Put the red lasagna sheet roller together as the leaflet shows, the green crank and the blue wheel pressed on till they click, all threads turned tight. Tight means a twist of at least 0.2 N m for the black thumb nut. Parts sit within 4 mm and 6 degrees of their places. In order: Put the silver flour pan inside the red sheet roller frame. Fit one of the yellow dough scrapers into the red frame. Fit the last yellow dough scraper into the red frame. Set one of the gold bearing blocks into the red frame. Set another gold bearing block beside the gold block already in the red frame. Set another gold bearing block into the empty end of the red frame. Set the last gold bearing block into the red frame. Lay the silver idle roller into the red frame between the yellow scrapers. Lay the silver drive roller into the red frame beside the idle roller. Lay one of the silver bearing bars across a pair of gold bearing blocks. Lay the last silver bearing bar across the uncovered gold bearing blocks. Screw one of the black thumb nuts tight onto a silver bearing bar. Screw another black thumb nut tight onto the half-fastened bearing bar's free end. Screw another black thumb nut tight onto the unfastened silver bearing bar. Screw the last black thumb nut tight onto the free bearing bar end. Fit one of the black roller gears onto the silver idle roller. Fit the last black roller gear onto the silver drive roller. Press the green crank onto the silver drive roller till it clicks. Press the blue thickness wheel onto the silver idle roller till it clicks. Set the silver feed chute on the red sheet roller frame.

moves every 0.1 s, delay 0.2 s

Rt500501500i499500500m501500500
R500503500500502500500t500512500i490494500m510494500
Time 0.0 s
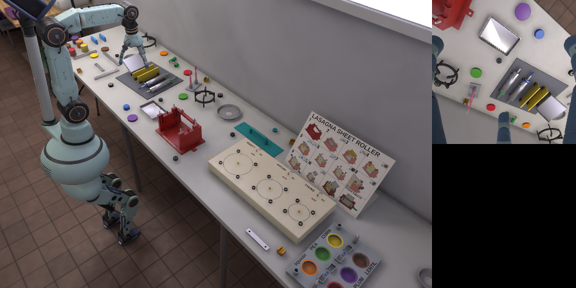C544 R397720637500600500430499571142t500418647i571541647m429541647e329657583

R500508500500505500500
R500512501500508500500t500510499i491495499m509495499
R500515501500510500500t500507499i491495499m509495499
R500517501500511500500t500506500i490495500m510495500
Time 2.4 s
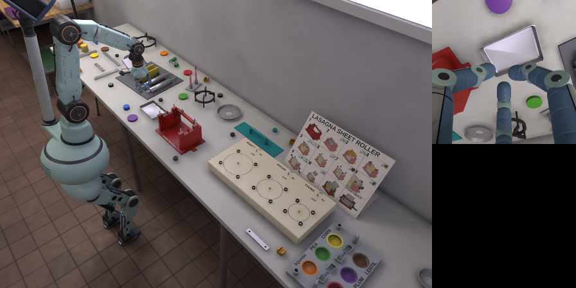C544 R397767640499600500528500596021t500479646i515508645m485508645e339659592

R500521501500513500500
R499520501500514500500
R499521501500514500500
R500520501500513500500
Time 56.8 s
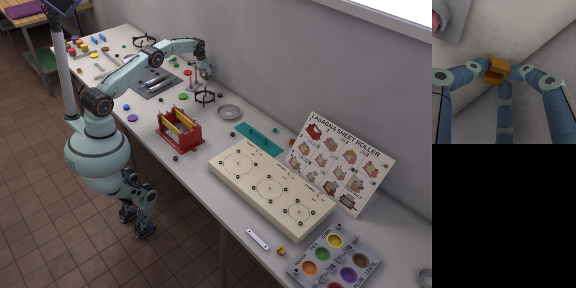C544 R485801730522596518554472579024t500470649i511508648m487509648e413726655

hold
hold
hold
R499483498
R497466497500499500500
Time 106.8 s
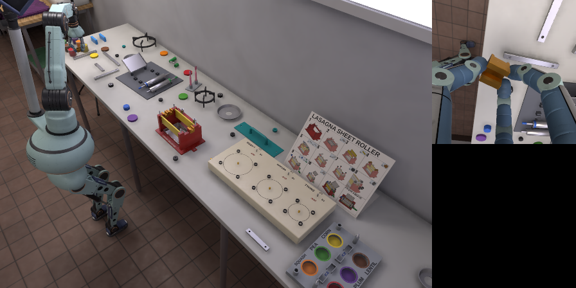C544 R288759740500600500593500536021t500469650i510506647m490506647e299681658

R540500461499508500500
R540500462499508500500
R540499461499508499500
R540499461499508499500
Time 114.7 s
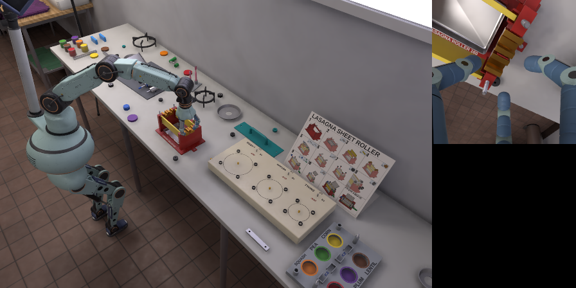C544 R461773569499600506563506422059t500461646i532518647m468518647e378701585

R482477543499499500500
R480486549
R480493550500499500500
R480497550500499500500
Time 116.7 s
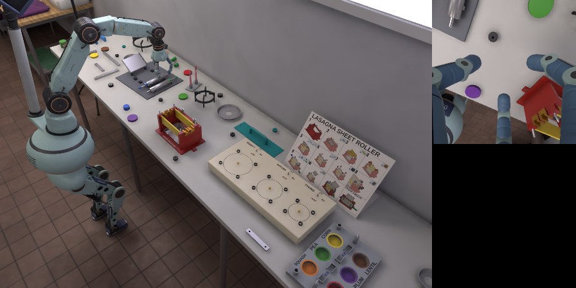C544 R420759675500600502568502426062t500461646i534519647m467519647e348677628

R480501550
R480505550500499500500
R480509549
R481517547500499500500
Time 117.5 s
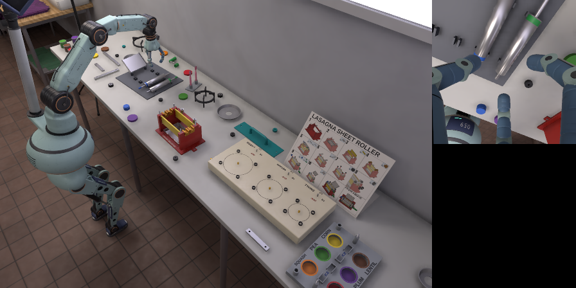C544 R403768716500600500569500428062t500461646i534519647m467519647e347691650

R498548504
R499540500
R500529499
R500516499
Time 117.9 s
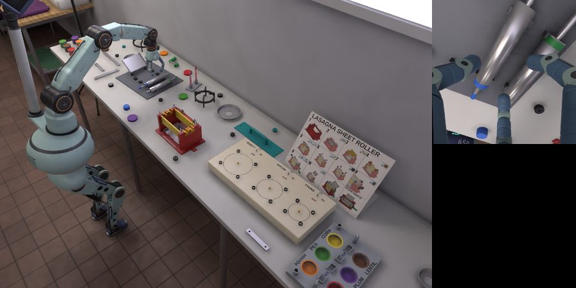C544 R401789721500600499570500429062t500461646i534519647m467519647e349699657

hold
hold
hold
R500504499
R500509499
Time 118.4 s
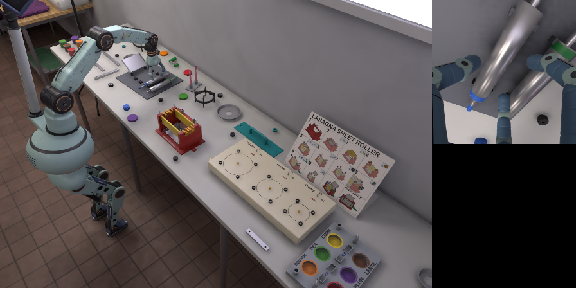C544 R401795721500600500570500429062t500461646i534519647m467519647e350702658

R500516499
R500521500
R500519500
R500514500
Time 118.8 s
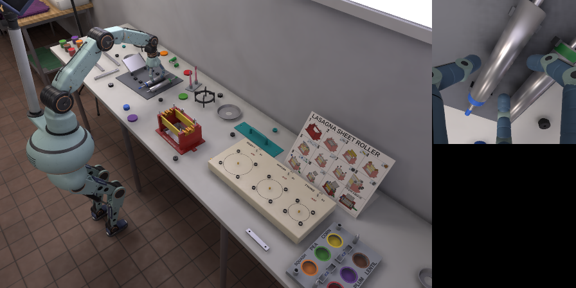C544 R401799721500600500570500429062t500461646i534519647m467519647e351703658

R499507500
R500502500
R500500500
hold
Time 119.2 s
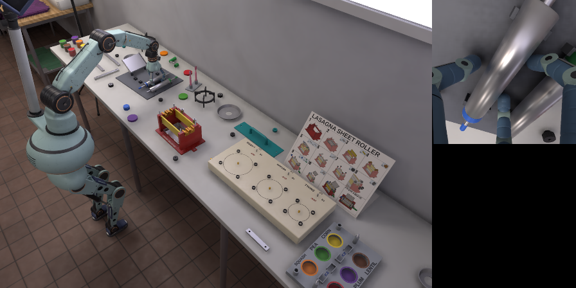C544 R401805721500600500570500429062t500461646i534519647m467519647e352706660

Rt500505500i495497500m504498500
hold
Rt500505500i495497500m504498500
Rt500505500i495497500m504498500
Rt500505500i495497500m504498500
Rt500505500i495497500m504497500
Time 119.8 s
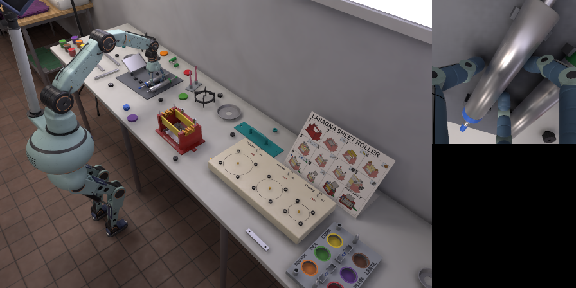C544 R401805721500600500570500429052t500466646i529517647m470517646e352706660

Rt500505500i495497500m504497500
Rt500499500i495497500m504498500
Ri495496500m504497500
Ri494496499m504497500
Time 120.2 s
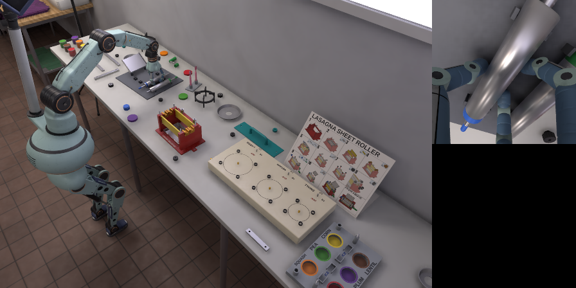C544 R401805721500600500570500429042t500471647i524514647m474515647e352706660

Ri494496499m504497500
Ri494496499m505497500
Rm505497500
Ri494495499m505496499
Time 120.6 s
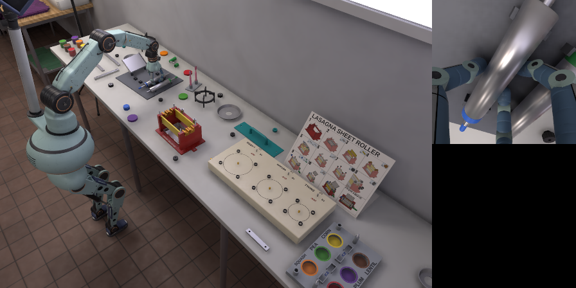C544 R401805721500600500570500429038t500468647i520512647m478513647e352706660

Rm506496499
Ri494495499m506496499
Ri494494499m506496499
Ri493494499m506495499
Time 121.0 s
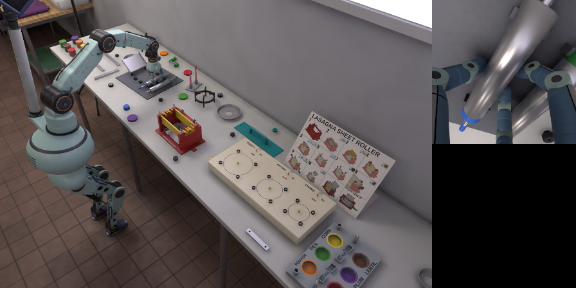C544 R401805721500600500570500429033t500468647i516511648m482512647e352706660

Ri493493498m506494499
Ri492493498m506494499
Ri491493497m507494498
Rm508493498
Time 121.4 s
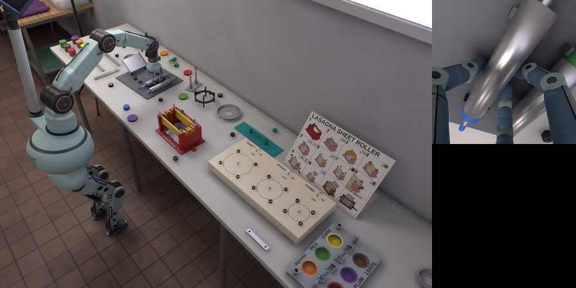C544 R402805721500600500570500429030t500467647i514510649m485511648e352706659

Ri491492497
Rm508492497
Rt500505499i491492495m508492495
Rt500513496i484488489m515488490
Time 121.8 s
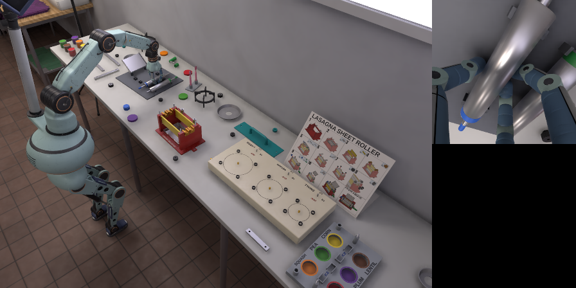C544 R402805720500600500570500429026t500467647i511510650m489510649e352706659

Rt500520493i478484483m521485484
Rt500521492i478484482m521484483
hold
Ri480485484
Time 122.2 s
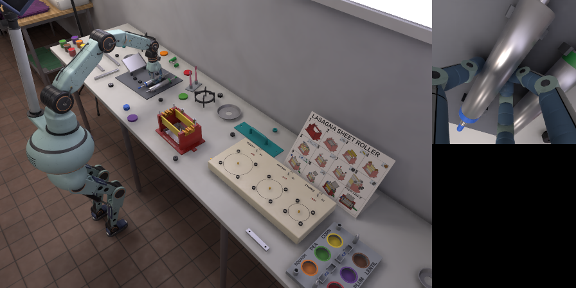C544 R401805721500600500570500429019t500467647i506507647m494507647e352706660

hold
hold
R500482501
R500464500501502501500
R500451499503508502500
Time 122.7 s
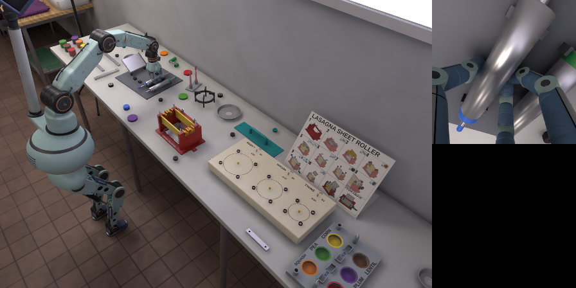C544 R401805721500600500570500429018t500467647i505507647m494507646e352706660

R502446497504513503500
R505446489504516504500
R508451480505516504500
R512460468506516503500
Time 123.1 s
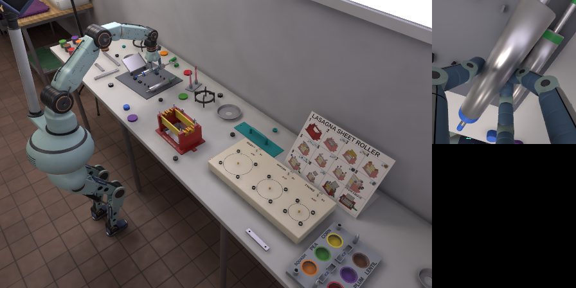C544 R402783720497600505560505420018t500467647i505507646m494507646e349697655

R516469459506517503500
R518479453505517503500
R519487450505516502500
R519493448505516502500
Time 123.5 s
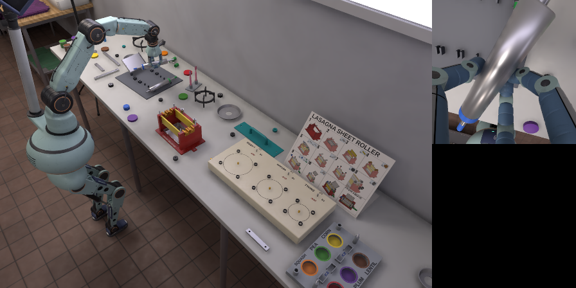C544 R407768705495599514537515408018t500467647i505507646m494507646e348685642

R519496447505516501500
R519498448505516501500
R519499448505517501500
R519499448505516500500
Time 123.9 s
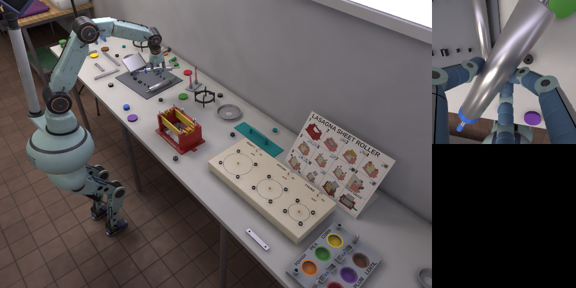C544 R415765683498597524513524404018t500467647i505507646m494507646e346676629

R519499449505516499500
R518498449505516499500
R518498448505517499500
R519498448505517499500
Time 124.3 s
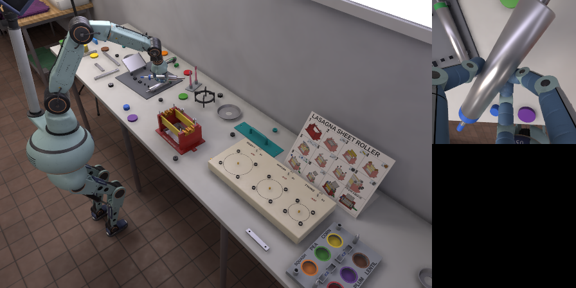C544 R424765660505595532489532406018t500467647i505507646m494507646e345672618

R519499448504517499500
R518500448504516498500
R518499449504516498500
R518499450504517498500
